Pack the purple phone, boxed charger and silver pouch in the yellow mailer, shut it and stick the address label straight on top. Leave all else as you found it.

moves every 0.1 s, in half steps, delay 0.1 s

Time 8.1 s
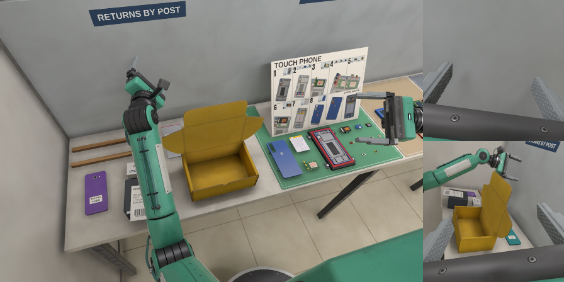C554 R603623360401507509505457590110e689675289 L455630410488504599552586503104e487676280

L453488475509468545500
L454484471507468547500
L456482469505468548500
L458482468503470548500
L458482466501470548500
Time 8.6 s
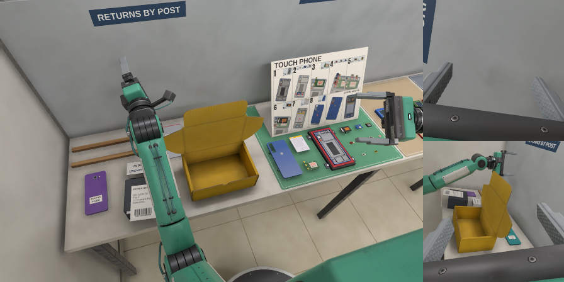C554 R603623360401507509505457590110e689675289 L443626404461485591505598518104e495680278

L456478465501468546500
L458478463499468546500
L462478462497470549500
L464478462495470549500
L463478460495470547500
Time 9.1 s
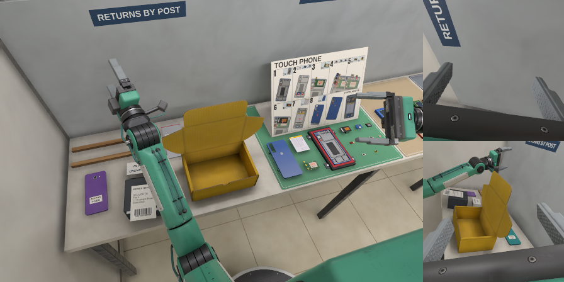C554 R603623360401507509505457590110e689675289 L430620393448462577451587509104e503681280

L467478461493470547500
L472480463491472547500
L474482463491472547500
L476484462491470547500
L480484462489470546500e518492518
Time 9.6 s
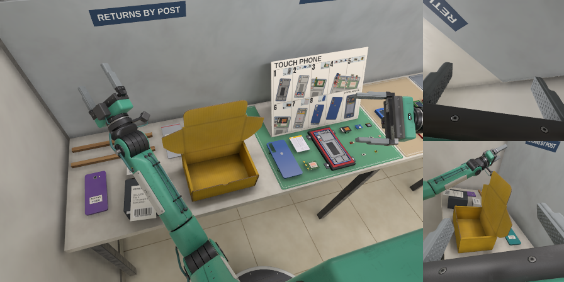C554 R603623360401507509505457590110e689675289 L423615384449446567420559487104e507680282

L484486466489474544500
L491492477493484527500
L495498491499494508500
hold
L500498498
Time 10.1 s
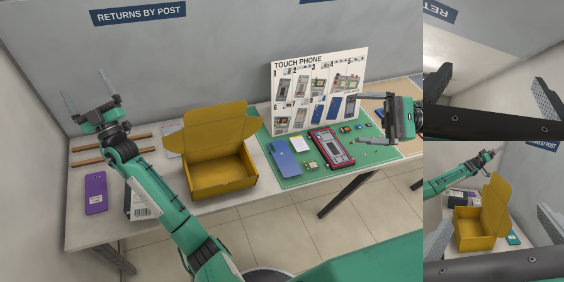C554 R603623360401507509505457590110e689675289 L420613379454437563411535471104e509679284

hold
hold
L497498494
L497496494
hold
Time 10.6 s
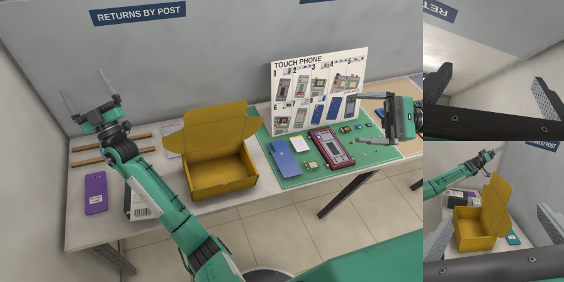C554 R603623360401507509505457590110e689675289 L420613379454437563411536471104e508680283

hold
hold
L496496482494488521500
L492494469488474540500
L492496465485470546500
L496496466485470548500
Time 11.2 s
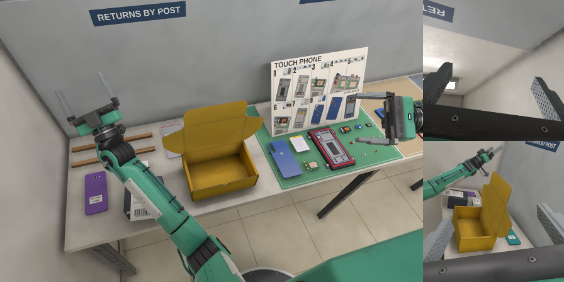C554 R603623360401507509505457590110e689675289 L419612374460431561411512456104e508680283

L498500466485470548500
L503502470487472546500e498500500
L505506471485472546500e498502498
L507508473485472546500e493504491
L507510473485472546500
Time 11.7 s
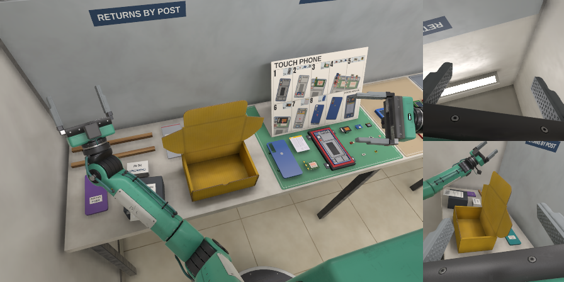C554 R603623360401507509505457590110e689675289 L420614367475426562429470436104e507681281

L509514477483472546500
L512520479483474546500
L514524480481474546500
L516528484479474547500
L517532486479476547500e491510471
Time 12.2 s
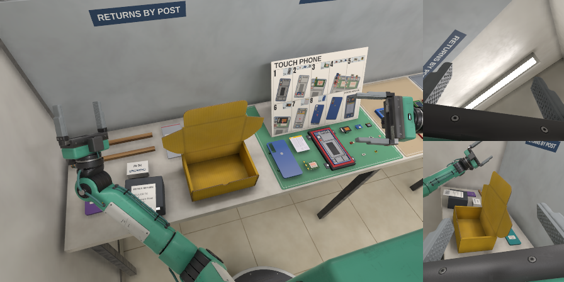C554 R603623360401507509505457590110e689675289 L423619361490429570469435430104e504684273

L517538488477478545500e491510471
L517544492475480545500
L515546494475480547500
L513548494475482545500
L511552495471484546500
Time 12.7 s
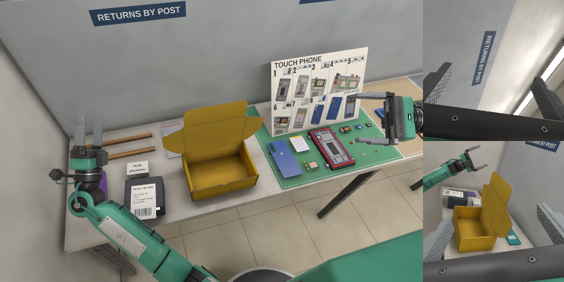C554 R603623360401507509505457590110e689675289 L427631359503446584517417446104e501687263

L508554495469486548500
L504554498469488546500e475502459
L500558498467488544500e473502461
L498558498467490544500e467500455
L494560497465494544500e463496456
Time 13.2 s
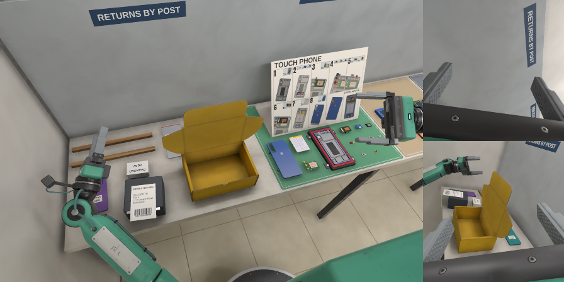C554 R603623360401507509505457590110e689675289 L429647359509476597559423476104e493688250

L489562495463494542500
L485564494460494541500
L481564492460496539500
L479562490462498536500
L485538492474500521500
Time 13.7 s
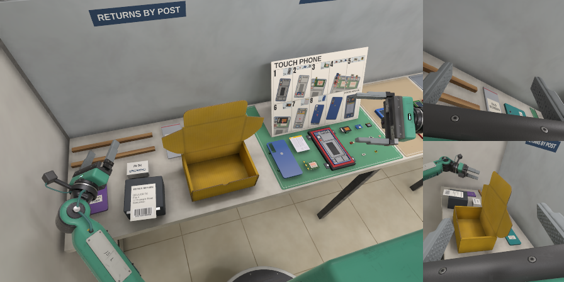C554 R603623360401507509505457590110e689675289 L425665358506515599586449503104e481685238

hold
hold
L502498500
L500504498498500502500
L487528491481500514500e481492494
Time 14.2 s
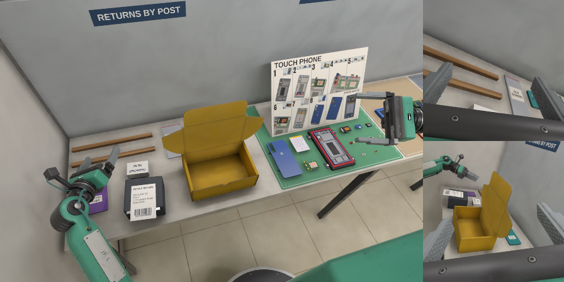C554 R603623360401507509505457590110e689675289 L423669358505524597589455507104e479684237

L474556485461500527500e460482486
L465568478453498529500e450476483
L462570470449498526500e450476485
L464570462446496522500
L465570458446494518500
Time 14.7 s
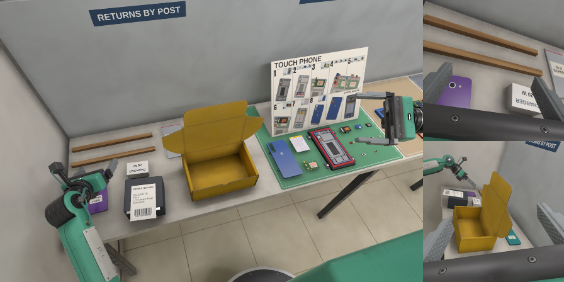C554 R603623360401508509505457590110e689675289 L415685352494559581596481520104e467678233

L473566455451494514500
L479554454459494511500
L489530471476496505500
hold
hold
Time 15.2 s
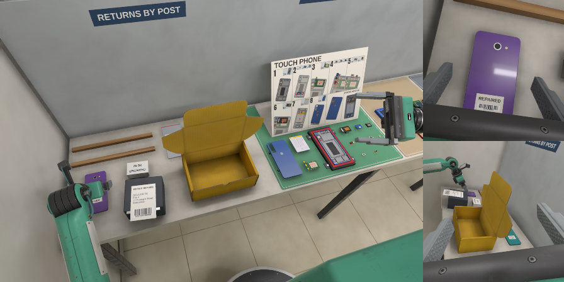C554 R603623360401508509505457590110e689675289 L409699343484582555596500528104e461674232

L502498500
hold
hold
L504498500
L504498502
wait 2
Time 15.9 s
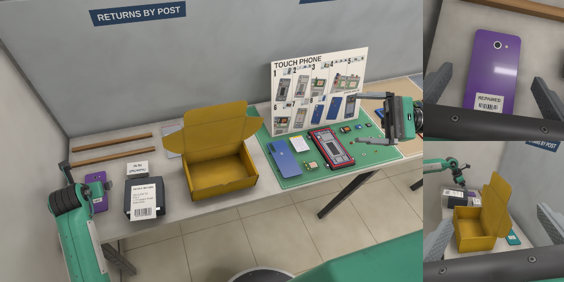C554 R603623360401508509505457590110e689675289 L409699343484582555596500528104e461674233

hold
L502500498
L502504498
L504508498
L504510498
L502510498e509506505
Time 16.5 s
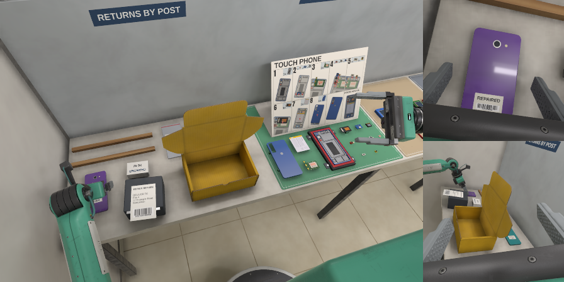C554 R603623360401508509505457590110e689675289 L410701343484582555596500528104e461675232

L502510498
L502510498
L502508498
L502508498
L502508498
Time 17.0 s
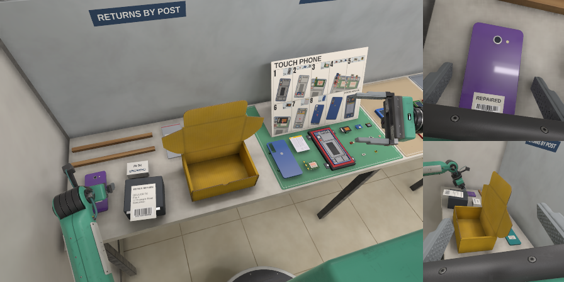C554 R603623360401508509505457590110e689675289 L410704343484582555596500528104e463676232

L500508498
L500510498
L500498498
hold
L500498500
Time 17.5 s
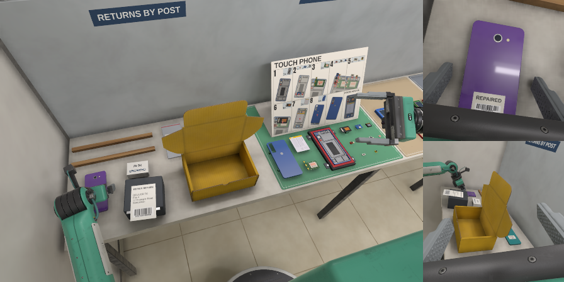C554 R603623360401508509505457590110e689675289 L410704343484582555596500528104e463676232

hold
hold
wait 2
L502496498500500500496
hold
L500498498500500500496
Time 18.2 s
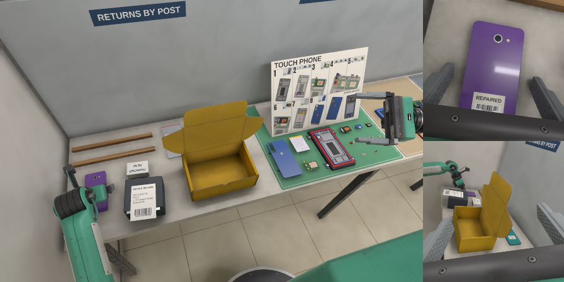C554 R603623360401508509505457590110e689675289 L410704343484582555596500528100e463676232

hold
L502498500500500500496
hold
L502496498500500500496
L500496498
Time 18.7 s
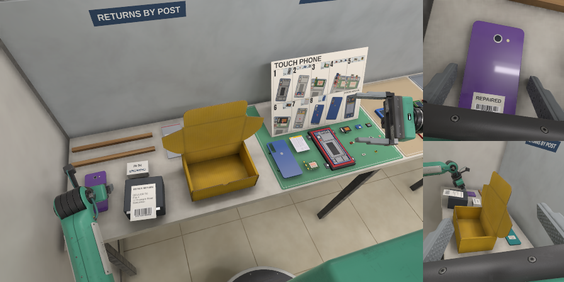C554 R603623360401508509505457590110e689675289 L410704343484582555596500528088e463676232

L500498498500500500496
hold
L502498498500500500496
hold
L500498500500500500496
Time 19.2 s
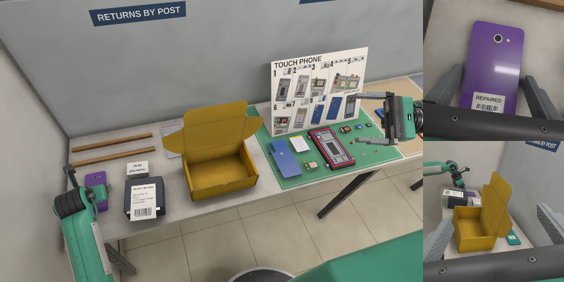C554 R603623360401508509505457590110e689675289 L410704343484582555596500528080e463676232

L500498500
L502498498500500500496
L502498498
L500498498500500500496
hold
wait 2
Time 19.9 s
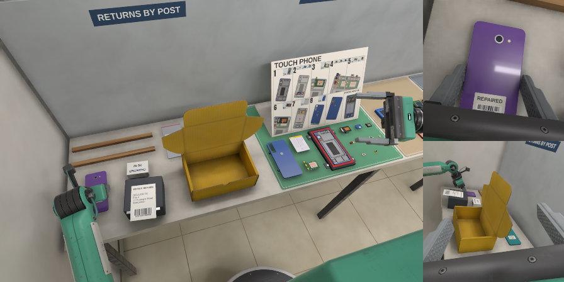C554 R603623360401507509505457590110e689675289 L410704343484582555596500528071e463676233

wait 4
L504470496502508500500
L509442495502516500500
L525422491500526500500e469478489
L545412487500538500500e466474486
L567418486500546500500
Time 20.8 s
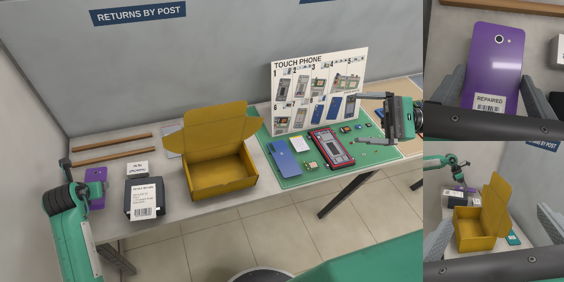C554 R602623360401508509505457590110e689675289 L415690341495582557600500509071e456671229

L583430485502550500500
L595446487502552500500
L604456490500552500500e488488497
L606464494500548498500e493494507
L608472498500548498500e493496513
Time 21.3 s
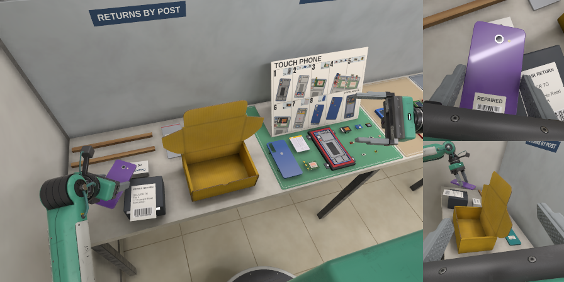C554 R603623360401508509505457590110e689675289 L441676338521582553593500463071e451666226

L611478502500548500500e494498521
L611482506502546500500e495502531
L608486510502542498500e498504538
L608492514500542498500e504506550
L607494518500542500500e508508557
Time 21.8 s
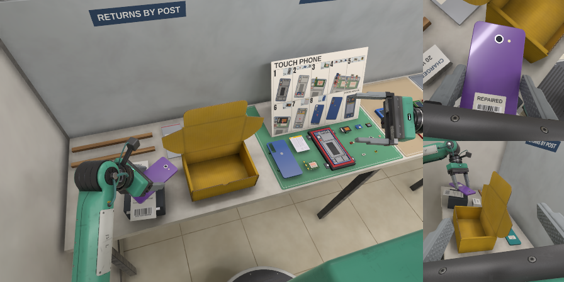C554 R603623360401508509505457590110e689675289 L471672340541582539569500428071e451667235

L605498522502540500500e513510563
L604500527502538498500e520512568
L600504529500536498500e525512576
L596506533500534500500e529510579
L593508538500530500500e535510577
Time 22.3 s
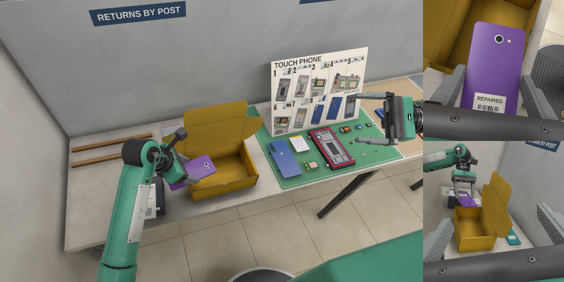C554 R603623360401508509505457590110e689675289 L498674348553582522539499408071e457670254

L587512543502522500500e541510574
L575516544502514500500e541510564
L559514540
L542510532
L520504516
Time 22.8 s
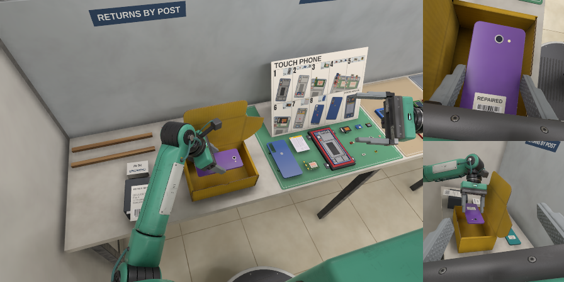C554 R603623360401507509505457590110e689675289 L517678360555582516528500404071e466672269

hold
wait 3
L498498498
hold
hold
hold
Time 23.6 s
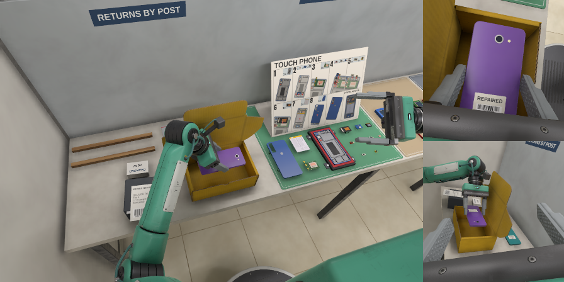C554 R603623360401507509505457590110e689675289 L518679360555582516528500404071e467672270

L496514504
L495534511
L497548506
L498556502e513512487
L500560498e516514484
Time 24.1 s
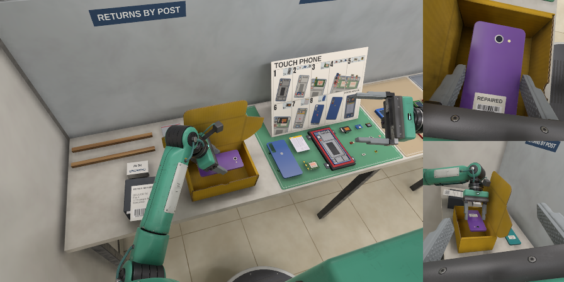C554 R603623360401507509505457590110e689675289 L517689362555582516528500404071e468674268

L500560498e512512485
L500552498e509510489
L500540498e507508493
L500520496
L500504496
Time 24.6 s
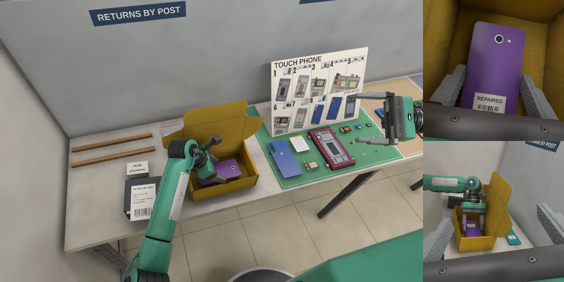C554 R603623360401507509505457590110e689675289 L517702362555582516528500404071e470676264

hold
hold
hold
L500502498
L500506498
L500508498
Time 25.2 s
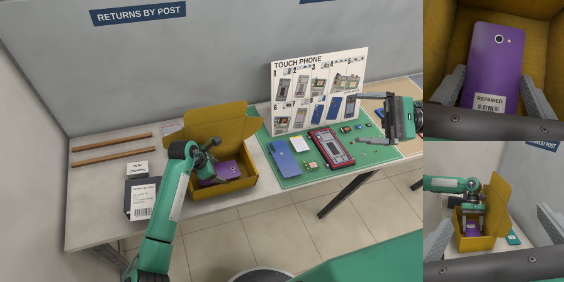C554 R603623360401507509505457590110e689675289 L517703362555582516528500404071e471676264

L500508498
L500508498
L500508498
L500498498
hold
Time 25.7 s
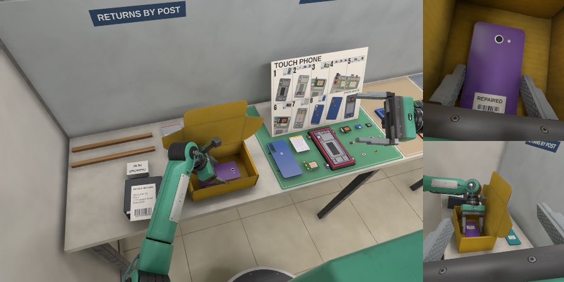C554 R603623360401507509505457590110e689675289 L517704362555582516528500404071e471676264

hold
hold
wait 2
L500498498500500500512
hold
hold
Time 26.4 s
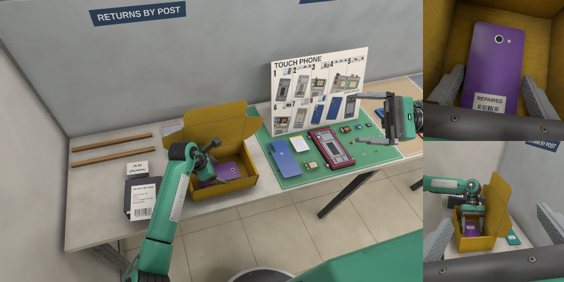C554 R603623360401507509505457590110e689675289 L517704362555582516528500404083e471676264

hold
L498490498
L498464498
L500438498
L502422496
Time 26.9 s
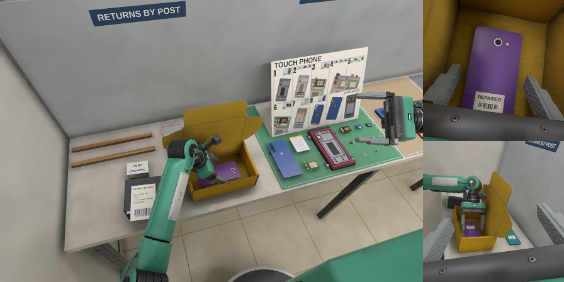C554 R603623360401507509505457590110e689675289 L517695362555582516528500404083e469675265

L502414496e491486525
L501410494e493486527
L503406490e491482529
L502402484e487478530
L504396479e465462532
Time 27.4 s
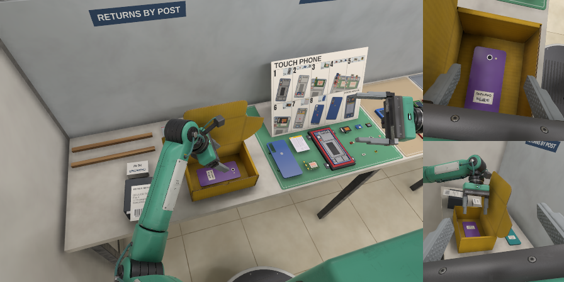C554 R603623360401507509505457590110e689675289 L518672360555582516528500404083e466670272

L505396477e447448534
L505394477e443436535
L504396479e443428535
L504394479500502500500e446422538
L504394481500506500500e452416542
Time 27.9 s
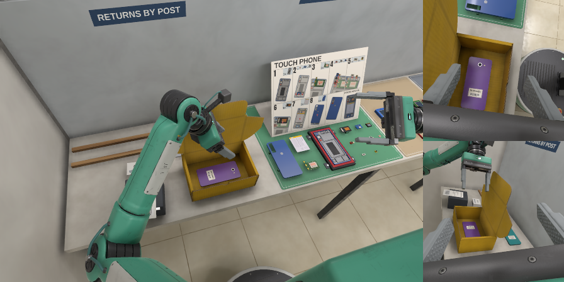C554 R603623360401507509505457590110e689675289 L519643355555582516528500404083e451652281

L501396490498510502526e457404547
L498402504499522508500e460384557
L493418523499532512500e473378561
L483442550500542514500e489382562
L478472573500548516500e507388564
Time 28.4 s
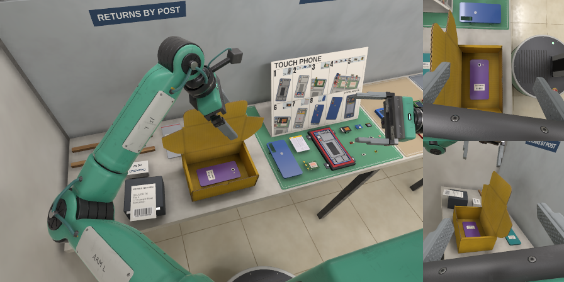C554 R603623360401507509505457590110e689675289 L517619362548588500499500400109e442622297

L469494586502550518500e519394562
L462510591504550520500e529402557
L457524587508548519500e536420552
L451534584510548517500e542434550
L446546578510548517500e545460543
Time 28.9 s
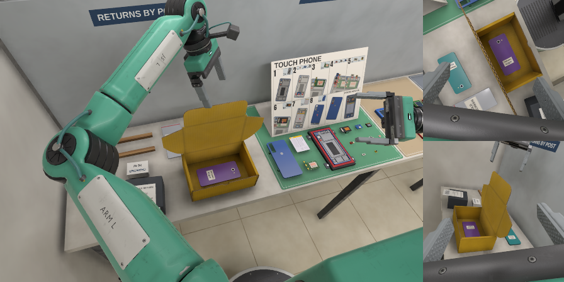C554 R603623360401507509505457590110e689675289 L507624384531594486457501410109e450597312

L444558571512546517500e545484539
L442570559512544515500e537508528
L441578547511542513500e528518519
L443588535511538513500
L446594522511534511500
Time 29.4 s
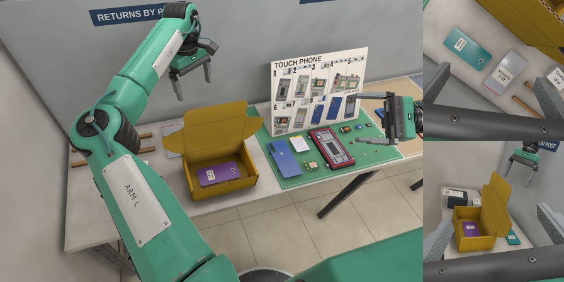C554 R603623360401507509505457590110e689675288 L491642400513598486425501434109e459597318

L449598514511532509500
L453598507511530507500
L456596501511526507500
L459596497509524505500
L465598492509522505500
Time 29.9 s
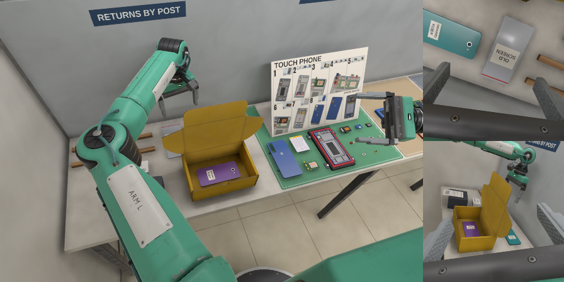C554 R603623360401507509505457590110e689675288 L478670403504600493410501457109e457608316

L469600491509520505500
L473598491508518503500
L477594491506516501500
L485576492506512501500
L495556494504510502500
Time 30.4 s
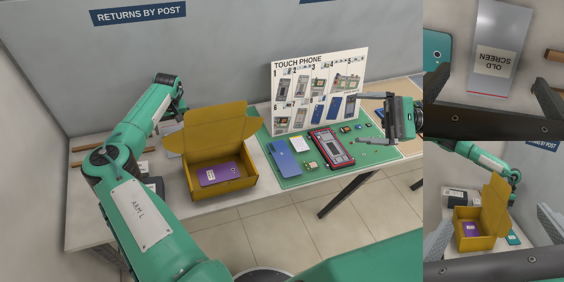C554 R603623360401508509505457590110e689675289 L472696401501600499404500472109e456619312

L500526496
hold
L500496498
hold
L500498498
L500504496
L501508494502498500500
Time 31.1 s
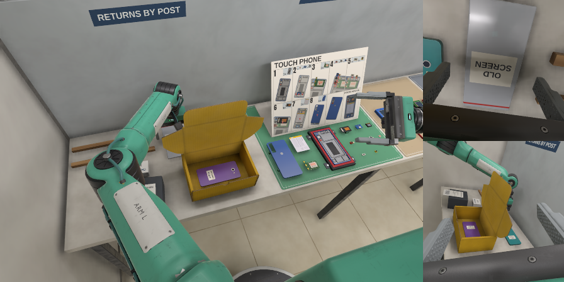C554 R603623360401507509505457590110e689675289 L471700401500600500403500474109e457621312

L503508494
L503508494500498500500
L502510496
L502510496500498500500
L502508496
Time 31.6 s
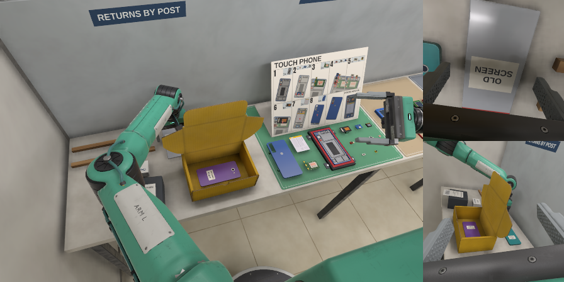C554 R603623360401507509505457590110e689675289 L472703400500600500404500473109e457623311

L502508496500498500500
L500508496
L500508498
L500508498
L500508498
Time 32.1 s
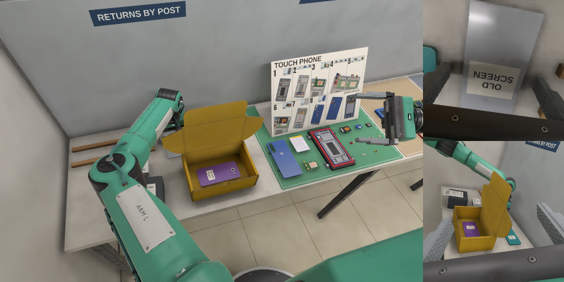C554 R603623360401507509505457590110e689675289 L472706400500600500404500472109e458624311

L500508498
L502508498
L500498498
hold
L500498498
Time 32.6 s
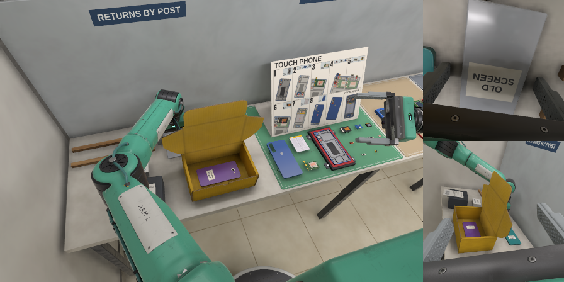C554 R603623360401507509505457590110e689675289 L472707400500600500404500472109e459625312

hold
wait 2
L502498496
L502496496500500500497
hold
hold
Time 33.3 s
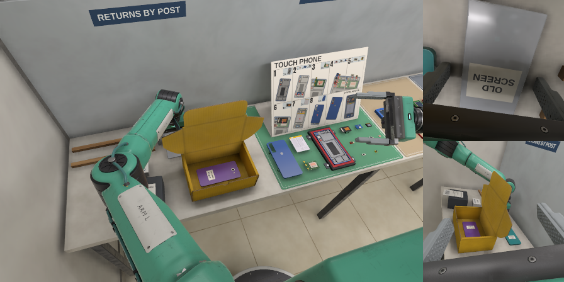C554 R603623360401507509505457590110e689675289 L472707399500600500404500472106e458624311

L500498498500500500497
hold
L500498498500500500497
hold
L500498498502500500497
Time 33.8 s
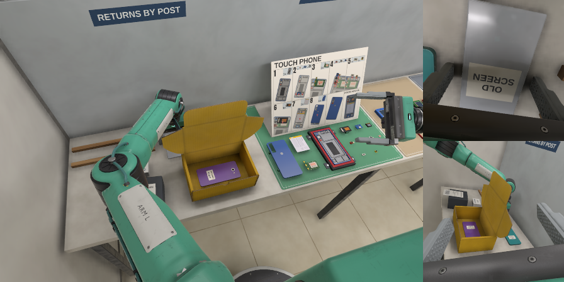C554 R603623360401507509505457590110e689675289 L472707400500600500404500472100e459624312

hold
L500498498500500500497
hold
L502498498500500500497
hold
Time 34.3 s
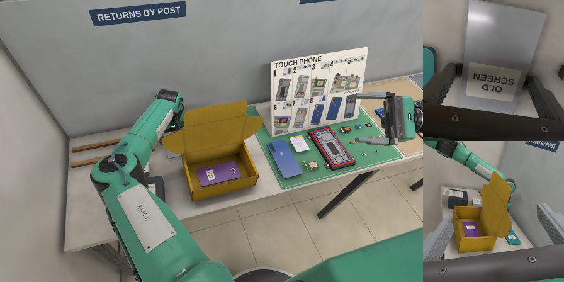C554 R603623360401507509505457590110e689675289 L472707400500600500404500472091e458624311

L500498496500500500497
hold
L500498498500500500497
hold
L500498498500500500497
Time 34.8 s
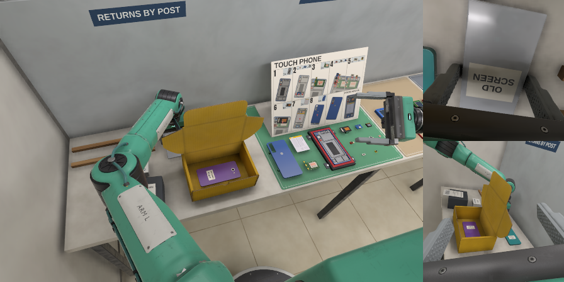C554 R603623360401507509505457590110e689675289 L472707400500600500404500472085e459624312

hold
L500496498500500500497
hold
L502498498500500500497
hold
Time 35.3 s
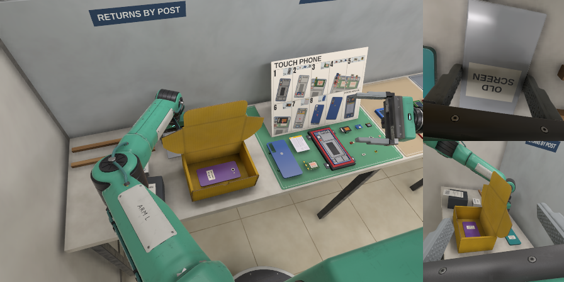C554 R603623360401507509505457590110e689675289 L472706400500600500404500472079e459624312

L500498496502500500497
hold
L500498498500500500497
L500498498
hold
